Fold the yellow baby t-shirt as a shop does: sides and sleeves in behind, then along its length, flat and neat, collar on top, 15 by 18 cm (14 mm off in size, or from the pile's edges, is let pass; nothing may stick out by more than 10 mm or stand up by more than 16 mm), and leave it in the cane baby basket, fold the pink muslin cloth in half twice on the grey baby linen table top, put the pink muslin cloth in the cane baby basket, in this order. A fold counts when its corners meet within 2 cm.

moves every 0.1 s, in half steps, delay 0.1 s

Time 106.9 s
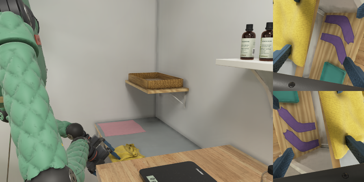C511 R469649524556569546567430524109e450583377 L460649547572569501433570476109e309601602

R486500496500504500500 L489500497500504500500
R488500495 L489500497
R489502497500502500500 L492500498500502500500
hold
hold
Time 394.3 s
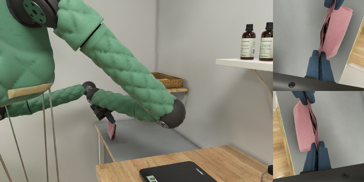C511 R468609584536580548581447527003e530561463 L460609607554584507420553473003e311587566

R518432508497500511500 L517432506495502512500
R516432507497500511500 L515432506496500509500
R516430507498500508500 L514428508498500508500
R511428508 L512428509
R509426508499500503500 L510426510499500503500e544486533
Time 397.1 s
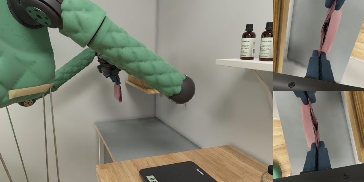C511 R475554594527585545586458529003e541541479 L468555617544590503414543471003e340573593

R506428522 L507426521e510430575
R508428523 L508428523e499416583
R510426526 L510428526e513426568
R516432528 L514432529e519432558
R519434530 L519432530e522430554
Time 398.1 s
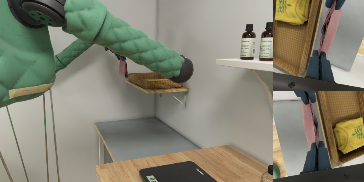C511 R483522610527585545586458529003e542523496 L476522634544590503414543471003e349543620

R542468550 L542468550
R545476551 L545474551
R546482550 L546482550
R549486550 L549488550
R550492548e498480517 L551492549e558474502
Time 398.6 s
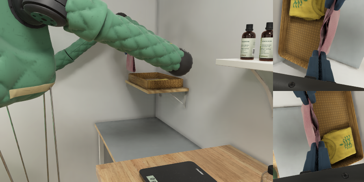C511 R494515624527585545586458529003e542517502 L487515647543590503414542471003e360534624

R552494547 L552492547e562474500
R554496547 L553494546
R553496546 L553496546
R552496544501500502500 L553498546501498502500
R554496543 L554496543
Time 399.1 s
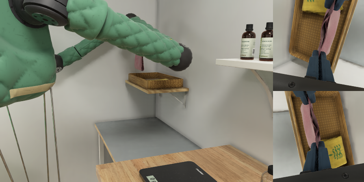C511 R508514637527585545586458529003e542512505 L501515660543590503414542471003e372527624

R558500541499500503500 L556498542500500504500
R556502538498500505500 L557502539500500504500
R557508537498500505500 L557508537498500505500
R555516533500500504500 L554518531
R552528528 L552528528501500502500
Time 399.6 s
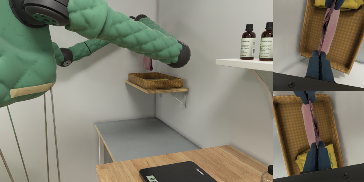C511 R523516649523587544587461530003e541509509 L515516672540592502412538471003e387517624

R547538522 L547538522
R541544516 L541542516
R531540510 L531542510
R521532504 L522534506
R513522502 L513522502
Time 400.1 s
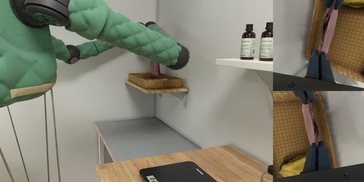C511 R535526655523587544588462530003e540511509 L528526678539592502412538471003e398514621

R505508502 L504508500
hold
hold
R496496497
hold
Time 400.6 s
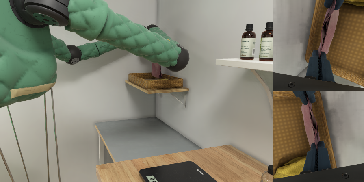C511 R537529655523587544588462529003e539513509 L530529678539592502412538471003e399514620

L499498498
hold
R497496499
hold
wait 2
R496502497 L496502497
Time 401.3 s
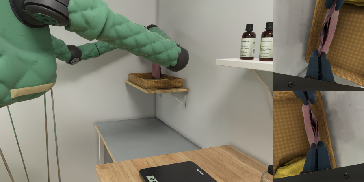C511 R537529656523587544588462529003e539513509 L530530678539592502412538471003e399514620

R495510496 L495510498
R493518495 L494518497
R491522496501500497500e490506510 L491522496501500497500
R485524494502500495500 L484524493502500495500
R479522491502500495500 L477522492502500495500
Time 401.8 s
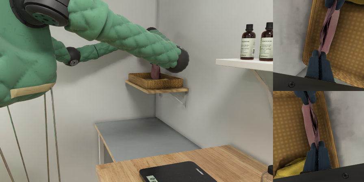C511 R536534655524587544587461529003e539514508 L529534678540592502413539471003e398517619

R471522489502500495500 L474520490502500492500
R472518491502500492500 L474514490502500492500
R472516491504500491500 L474518490502500492500
R476516490504500491500 L474516491503500489500
R478518489503500489500 L478520489503500489500
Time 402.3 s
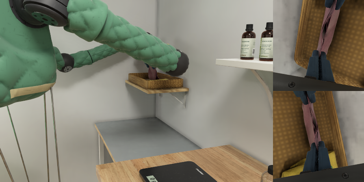C511 R529539653530584546584454528003e539518506 L522540676546589504416545472003e388526619

R479520491503500489500 L477518492503500489500
R479520491503500489500 L481518490503500489500
R479518491504500491500 L479520491503500489500
R479518491504500491500 L479520491504500491500
R478520489503500489500 L479520491504500491500
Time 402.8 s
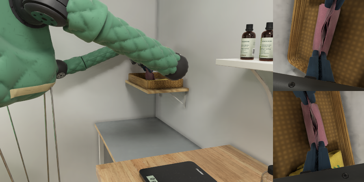C511 R524545651537579549580446527003e538522504 L517546675555583507420554473003e378536618

R478522489503500489500 L480518488504500491500
R479522491504500491500 L478522489503500489500
R479520491504500491500 L479522491503500489500
R481520490504500491500 L482522492504500491500
R483520491502500492500 L483520491502500492500
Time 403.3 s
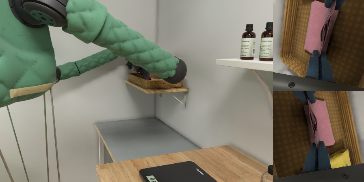C511 R519551650544574551575438525003e537526503 L512552673562578509426562475003e369544615

R486518492503500494500 L486516492503500494500
R489514492502500495500 L489514492502500495500
R493510495 L494508494
L497502495
R498498497
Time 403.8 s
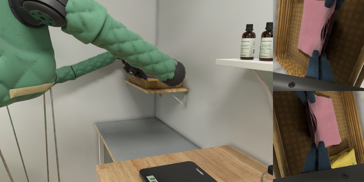C511 R516556649547571552572435524003e535529502 L509556672565575511428565476003e363549613

R500496496502500499500
hold
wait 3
R501496497
R503496496 L502496495
hold
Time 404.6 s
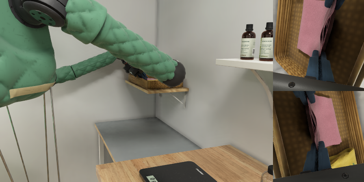C511 R516556649548571552571434524003e535529502 L509556672565575510428565476003e363550613

hold
hold
R498496497 L498494497502500499500
R495494496 L496494497
R494494494 L494494497501500497500
R493494495501500497500 L493492495
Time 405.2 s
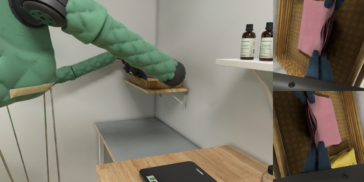C511 R516556648548571552572434524003e535529502 L509556671565575511429566476003e362550613

R493492495 L493492495501500497500
R493490495501500497500 L493490495
R494490494501500497500 L493490495501500497500
R493492495 L493488495
R493490495501500497500e495494512 L493490495
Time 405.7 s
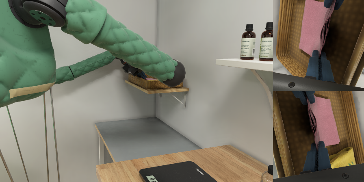C511 R514554648549570552570433524003e535529502 L507555671567574511430567476003e360551613

R494490494e497494511 L495492496502500499500
R497492495 L497492495
R498496497
R498494497
L500496496
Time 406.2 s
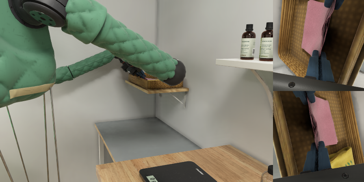C511 R513553648550569553569432524003e536528503 L506553671567573512431568477003e358551613

hold
hold
R501496497502500499514 L501496497500500500514
R503496496502500499516 L503494496500500500516
R503496498500500500500
R503494498 L503494496
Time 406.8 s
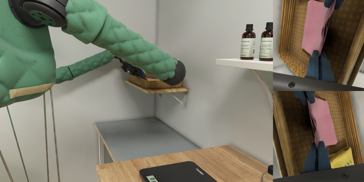C511 R513553648550568553569432523003e536528503 L506553671567573511431568476009e359551613

R500492496 L501492497
R497492495 L498490497
R493490495 L493488495
R490486494 L490486494
R489484492 L489486492
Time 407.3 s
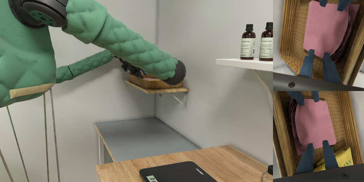C511 R513552647550569553569432523019e536527503 L505552670567573511431568477019e358551613

R489484492 L489486492
R489484492 L489486492
R489484492 L489484492
R489486492 L489484492
R489486492 L490484494
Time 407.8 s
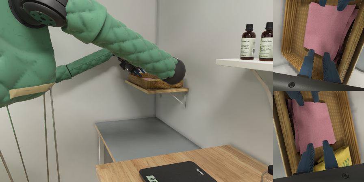C511 R510548646550569553569432523019e536527504 L502549669568573512431568477019e356550614

R489484492 L489484492
R487482493 L488484491
R486480492 L486482492
R484480493 L484480493
R483478491 L482476489
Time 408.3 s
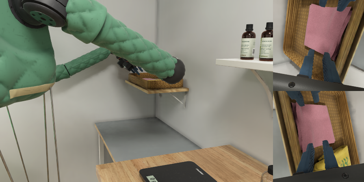C511 R506545645550569553569432523019e535526505 L499546668567573512431568477019e353550614

R480474488 L480472488
R477470488 L475470489
R475470489 L475470489
R475472489 L477472488
R481476490e494490515 L481476490e504500500
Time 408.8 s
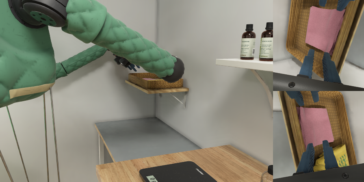C511 R501539644550569553569432523019e535525507 L494540666568573512431568476019e348549616

R489486492 L489484492e511502499
R497492495 Le513500499
hold
hold
R502494492499500503503 L495496491500500500506
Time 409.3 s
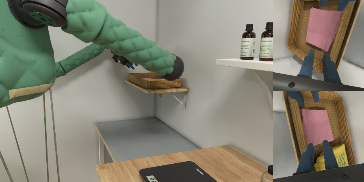C511 R498536643550569553569432523019e535523507 L491537666567573511431568477019e347549616

R501488486497502504510 L488494484500500500508
R503484477495502507500 L484492475499500503500
R505482472492504511510 L480490468498500505509
R512480468491504512500 L475492464498500505500
R513480465491504512509 L473492460498500505506
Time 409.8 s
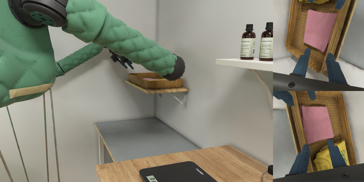C511 R499534639547573550573436525037e536523506 L488536662566574511429567476034e344549616

R513482463491504512500 L470492459498500505500
R512484461491504512508 L470492459497500506507
R514484460491504512500 L470492459497500506500
R516486459489502513508 L472490458497502506506
R518488458489502513500 L470490459499502507500
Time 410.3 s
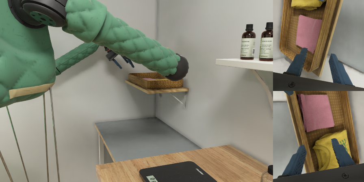C511 R502530631540581542580446527054e539523502 L480535652562577510426563474047e338550616

R519488460491504512505 L471492461499500507505e494504497
R519490464492504509500 L475492464498500505500
R519492469493502508503 L479494466497500504500
R516494475494502506500 L484494475497500504500
R510494481496502505500 L487496482
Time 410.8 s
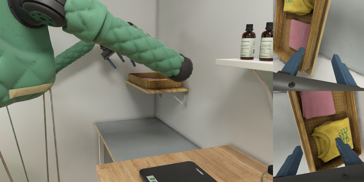C511 R507528622533588534586457529070e542523497 L473533644559580509423559474058e333550615

hold
R502496495 L498496497500500500505
hold
hold
L502496495501500502497
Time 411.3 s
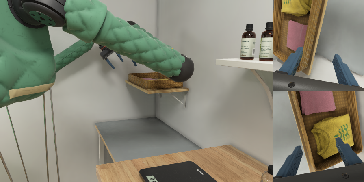C511 R508528620531589532587459529070e543523496 L472533642558581508423558474063e332550615

hold
L500496496500500500500
hold
hold
R493498492502498499500
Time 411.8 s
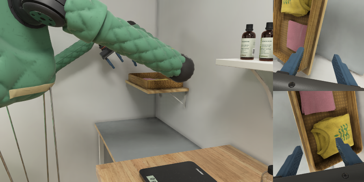C511 R508528620531589532587459529070e543523496 L472533642558581508423558474060e332550615

R487502489503498496500
R477504483505498493500
R470506483507498492500
R462508478508498491500e498506497
R461508476508498489500e497506499
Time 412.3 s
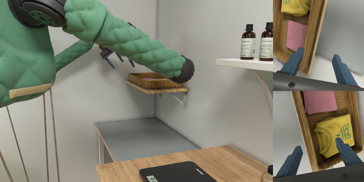C511 R504529617535587536584455529070e543525495 L472533642558581508423558474060e332550615

R459508477509498488500
R458510478508496489500
R457510476508496489500
R459508477509498488500
R458510475510498490500
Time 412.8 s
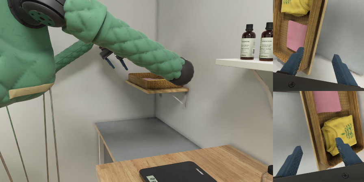C511 R493532612542580543578444527070e542527494 L472533642558581508423558474060e332550615

R459508477510496490500
R464508477508496489500
R469506481506498490500
R475506484503498494500
R482502489503498496500
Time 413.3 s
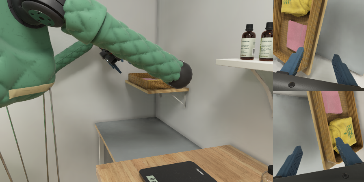C511 R483535607549572550572435524070e541530494 L472533642558581508423558474060e332550615

R491500492503500498500
hold
R500498496500500500500
hold
hold
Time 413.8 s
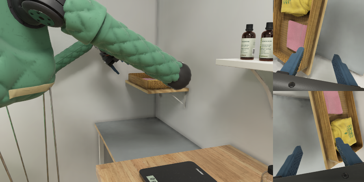C511 R481536606550570551570433524070e540531494 L472533642558581508423558474060e332550615

hold
hold
hold
hold
hold
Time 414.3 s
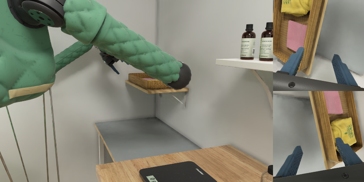C511 R481536606550570551570433524070e540531494 L472533642558581508423558474060e332550615

hold
hold
hold
hold
hold
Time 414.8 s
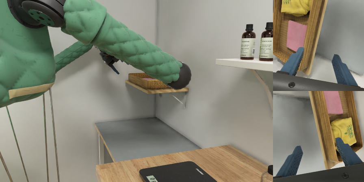C511 R481536606550570551570433524070e540531494 L472533642558581508423558474060e332550615

done
